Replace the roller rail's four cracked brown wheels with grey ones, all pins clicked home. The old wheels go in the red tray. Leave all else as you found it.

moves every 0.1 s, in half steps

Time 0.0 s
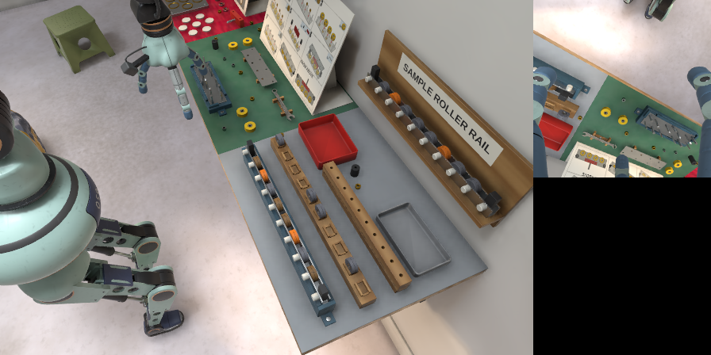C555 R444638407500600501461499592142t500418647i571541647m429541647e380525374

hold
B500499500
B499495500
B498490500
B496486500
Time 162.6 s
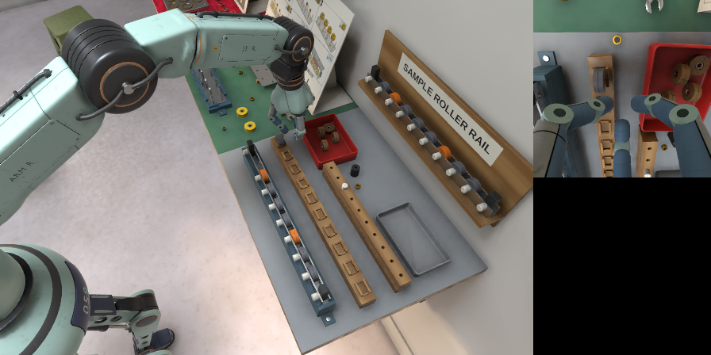C555 R506673407503600501599497485023t500481647i517510647m483510647e441581354

R450510505499500508500
R463512503
R481510503
hold
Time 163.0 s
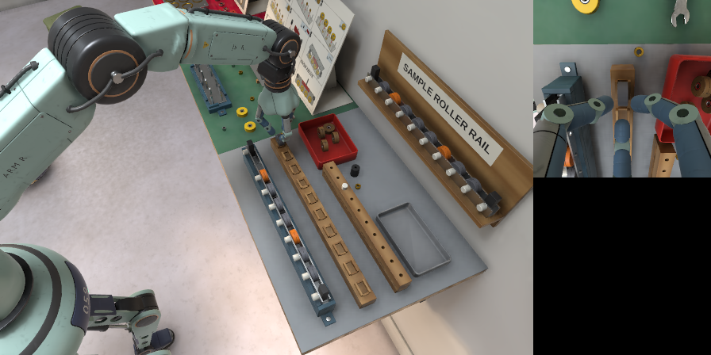C555 R499675407500600500599500485023t500481647i517510647m483510647e438578355

hold
hold
R500508500
R502518500
R502520500
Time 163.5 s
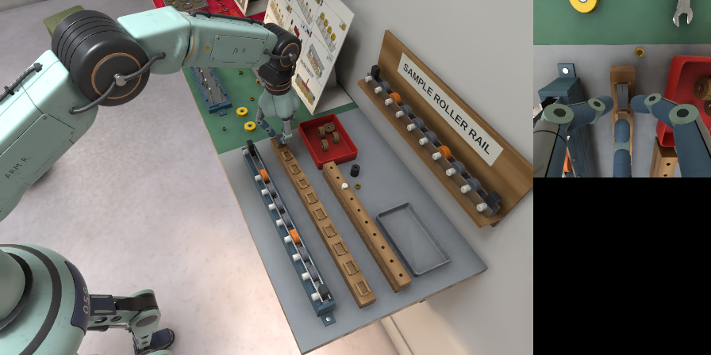C555 R500677407500600500599500485023t500481647i517510647m483510647e439579355

R500518500
R500516500
R500514502
hold
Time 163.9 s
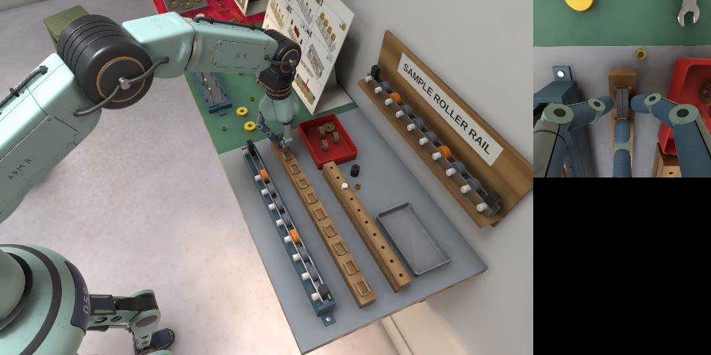C555 R499681407500600500599500485023t500481647i517510647m483510647e440581356

R500502500
Rt500506500i496497500m505497500
hold
Rt500506500i495497500m505497500
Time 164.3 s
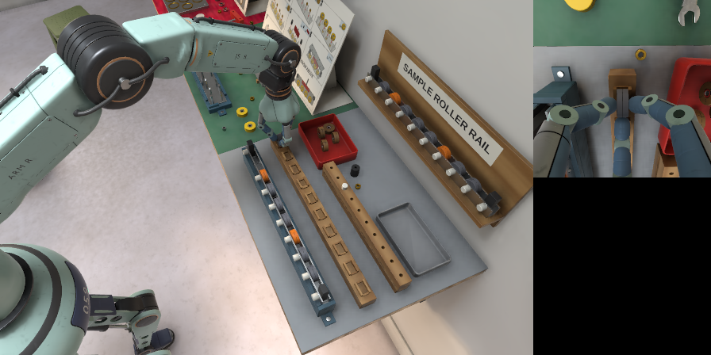C555 R500681407500600500599500485015t500485647i514508647m486508647e440581356

Ri497499500
Rt500504498i495498497m505497497
Rt500507496i491495495m509495495
Rt500508496i490493494m511494494
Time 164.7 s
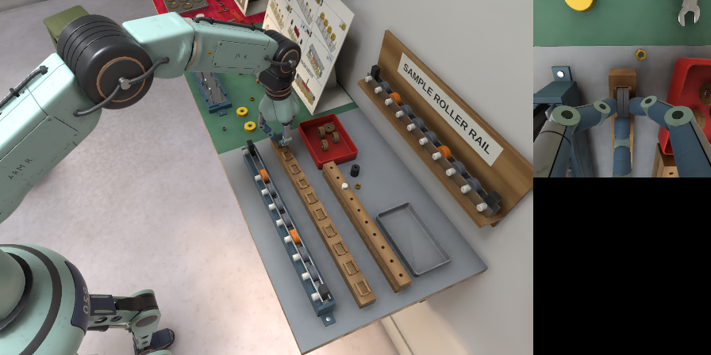C555 R500680407500600500599500485011t500487646i513508646m489507646e440581356

R500496500m509495495
R500490500t500507496m507496496
R500484500m505497497
R500480500t500506497i494494496m502499499
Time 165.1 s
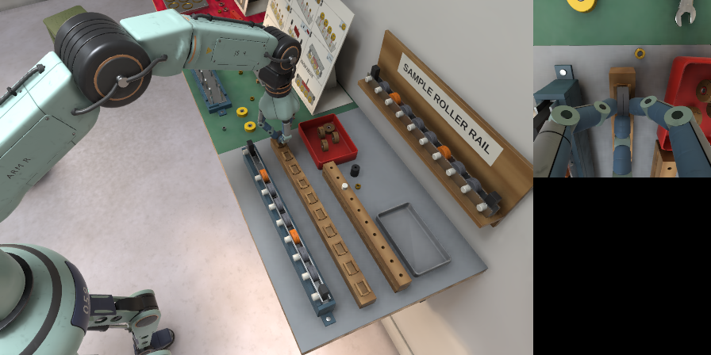C555 R500678407500600500599500485010t500487646i512508646m491506645e439580356

R500476500
R500474500i494493496
R500476500
R500478500
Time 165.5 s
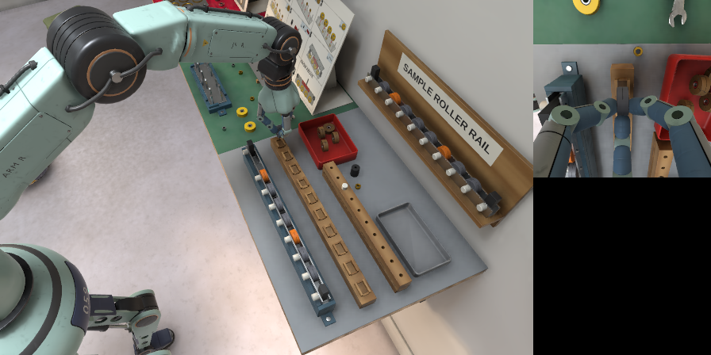C555 R499673407500600500599500485010t500487646i513508646m490506645e438577355

R500486500
hold
hold
R492494486487498506500
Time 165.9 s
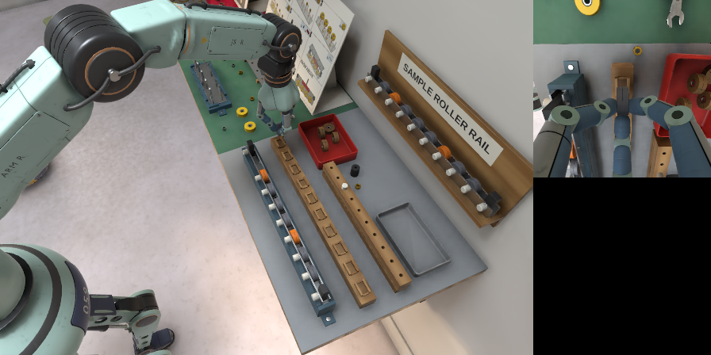C555 R499671407499600499599500485010t500487646i513508646m490506645e438576355

R483488472474498512500i494492495m502499499
R477486467467496512500
R475484467467496512500t500508496i492491494m503498498
R476484465465496512500i491491494m504497498
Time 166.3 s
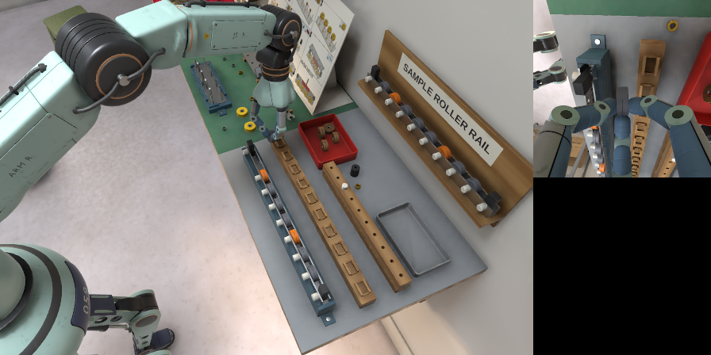C555 R494668399491597476599506488010t500487646i513507646m491506645e438581358

R476486465465496512500t500509495i491490494
R473494461467496514500
R471502458471498513500
R474512465481498507500
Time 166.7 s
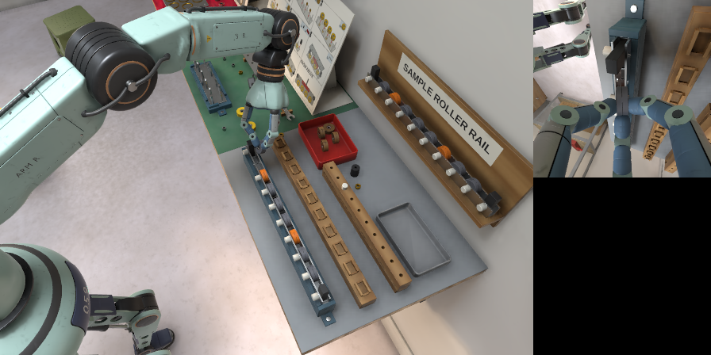C555 R488667390484588456599512488010t500487646i513507646m491506645e438586361

R480520474t501507497i492491495m501499500
R488514488496500501500t501506497i493493496m499500500
hold
R500502500t501507497
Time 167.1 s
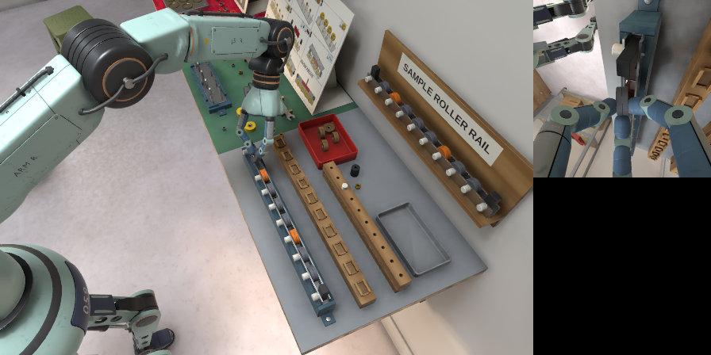C555 R486669388483586453598513488011t500487646i513507646m490506645e438585361

hold
hold
R502504502500502500500
R504510503498504502500
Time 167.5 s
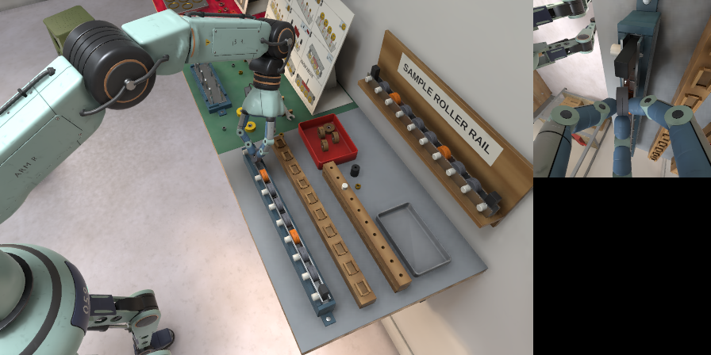C555 R486670388482586453598513487011t500487646i513507646m490506645e438586361

R504512503498504502500
R504510503500502500500
R502504500
R504502501500500498500
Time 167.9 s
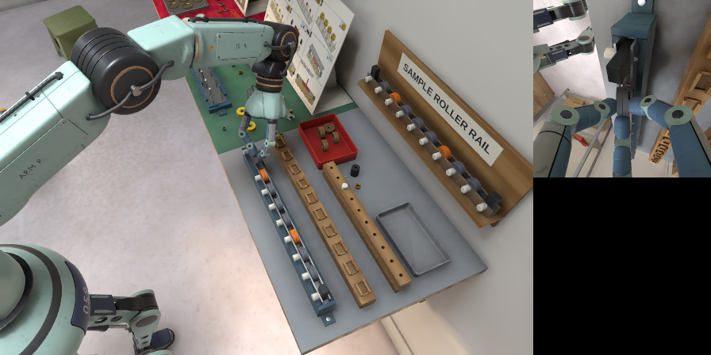C555 R487672388482586452598513486011t500487646i513507646m490506645e439589361

R504500501503500494500
R502500500504500489500
R496498499508500479500
R492500499511500474500
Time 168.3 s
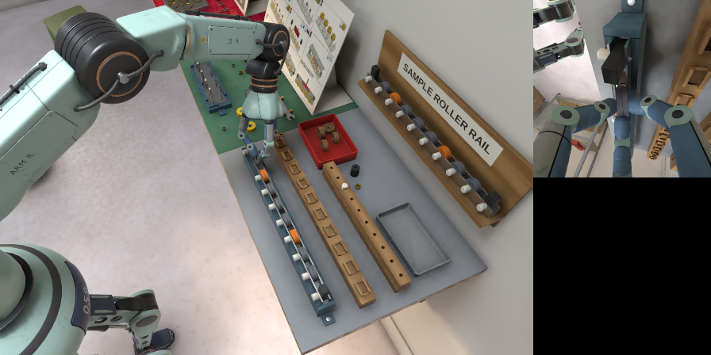C555 R487672388492590456599502486011t500487646i513507646m490506645e437582360

R491500496511498472500t501508496i492492495m501499500
R491502496511498472500t501509496i491491494m502498500
R491506496511500474500t501507497i492493495m501499500
R491508496510500477500t501506497
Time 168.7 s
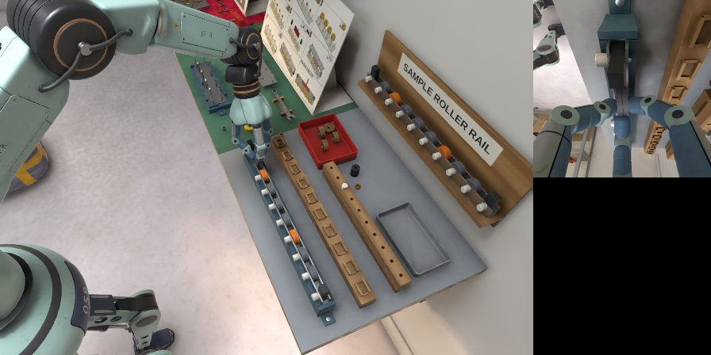C555 R485673387510592463598483486010t500487646i513507646m490506646e430568357

R494510499506500487500t501506497
R498512500t501507497i492492495
R500514500
R500510500
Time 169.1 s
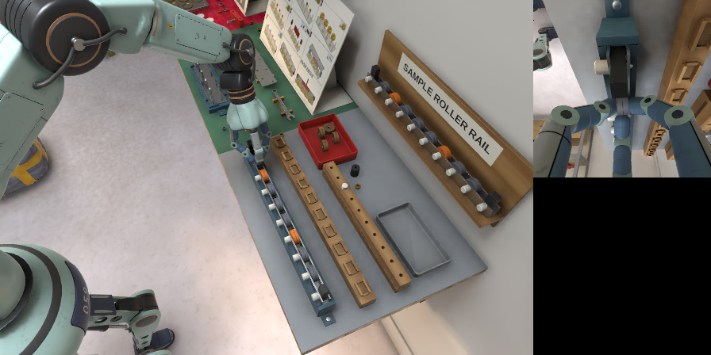C555 R485675387514593465597480485010t500487646i513507646m490506646e429566357

R500506500
Ri491492494
Rt501507496i491491494m502498499
Rt501508496i490490493m503497498
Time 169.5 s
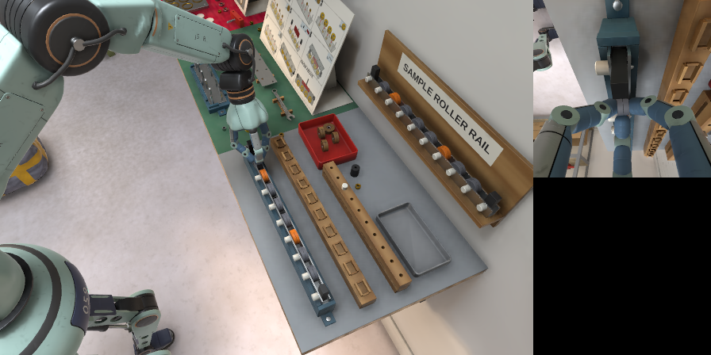C555 R485676387514593465597480485010t500488646i513507646m490506646e429566357

Rt501506497i493492495m503498499
Rt500502500i498497499m501499500
Rt500499500i501501500m499501500
Rt500496500i503502500m497502500
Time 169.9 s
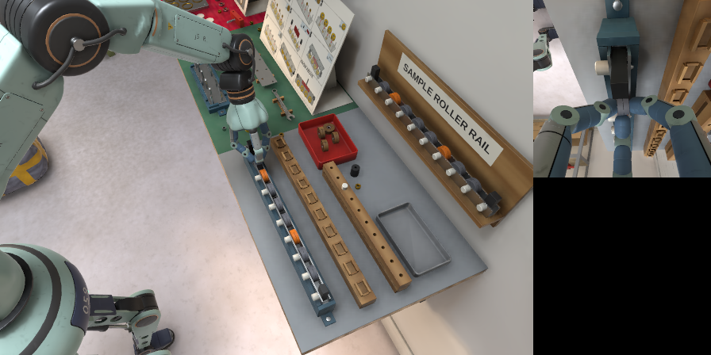C555 R485676387514593465597480485012t500487646i514509647m490507646e429566357

Rt500495500i504502500m495503500
Rt500496500
Ri501500500
hold
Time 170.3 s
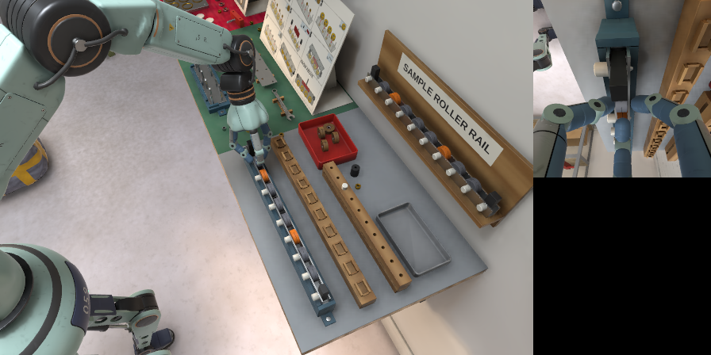C555 R485676387514593465597480485021t500482646i517510646m485509646e429566357

R500496500t500499500m498501500
R502482500500498500500t500499500
R507466497500496500500t500498501m498501501
R522466490501486504500i501500500
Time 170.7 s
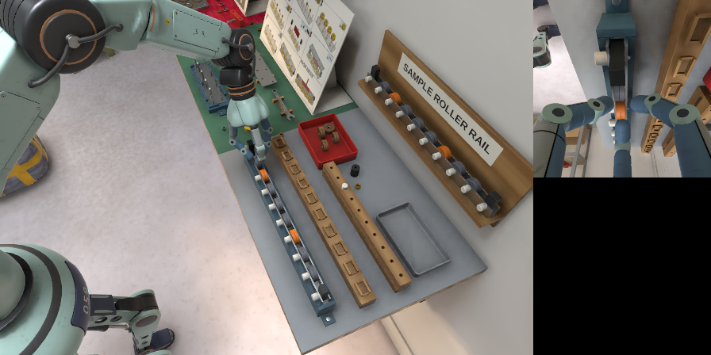C555 R486671387514593466597480488023t500481646i517509646m484510646e428564356

R541476485503474509500
R550490483502468511500
R552500481502468513500
R552506481502468513500
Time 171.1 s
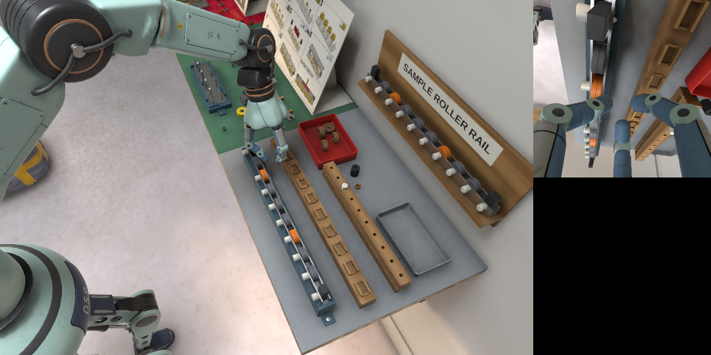C555 R497670383513595471599489511024t500480647i517510646m483510647e432565352

R554506481502466511500
R554506481503466509500
R552506481502468511500
R552506481502468511500
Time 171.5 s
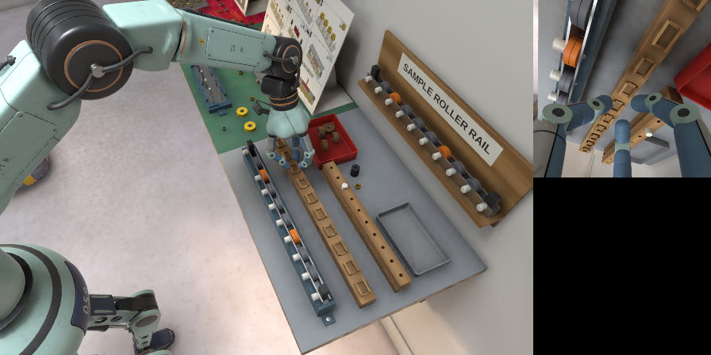C555 R509671379512596476594497535024t500480647i518510646m483510647e438569348

R552506481502466511500
R554506481502466511500
R554506481502468511500
R552506481504468511500
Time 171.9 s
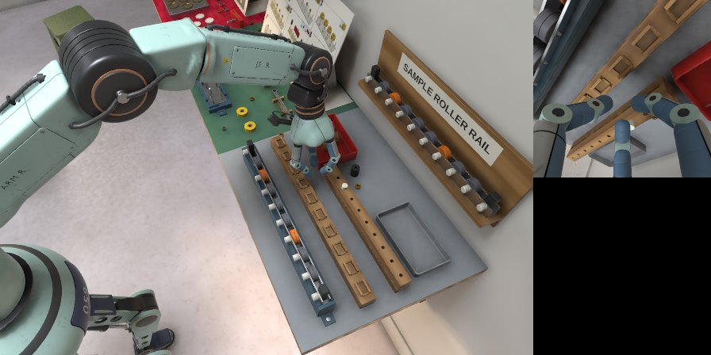C555 R520672375510598481582503557024t500480647i518510646m483510647e445577346

R552506481504466511500
R556508480502466511500
R556510482503470509500
R550514485501478506500
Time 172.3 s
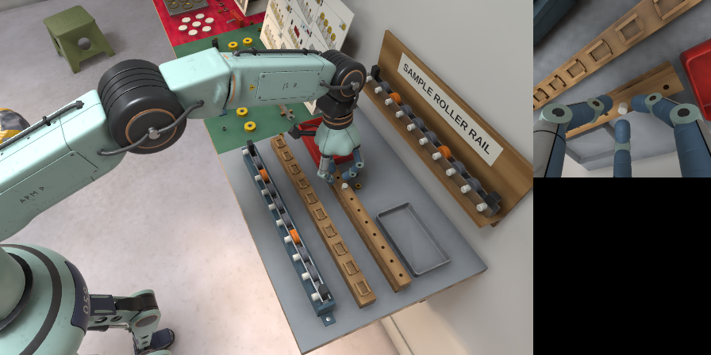C555 R532674371506599485566507575024t500480647i518510646m483510647e452590343

R539516487501488504500
R521512494
R507504497500498498500
hold
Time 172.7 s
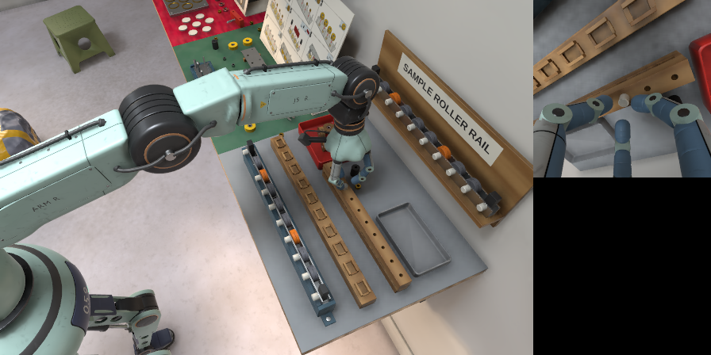C555 R536676370506599486562508578024t500480647i518510646m483510647e455600342

hold
R500510500t500501500i499500500m501499500
R500520500t500505498i495498498m505496498
R500522500t500501500i499500500m500499500
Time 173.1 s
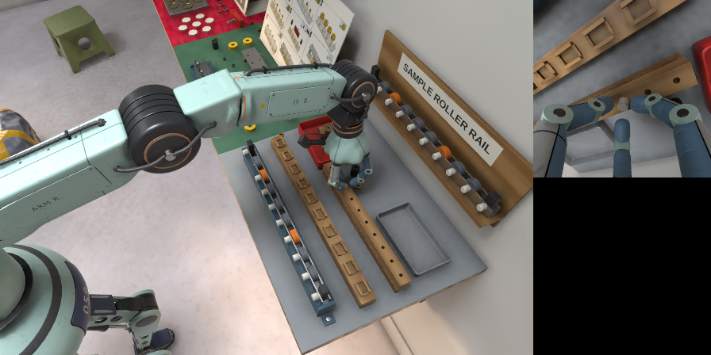C555 R536679370506599486562508578019t500482646i515509646m485509646e455601342

R500518500m500499500
R500514500t500499501m498501501
R500514500
hold
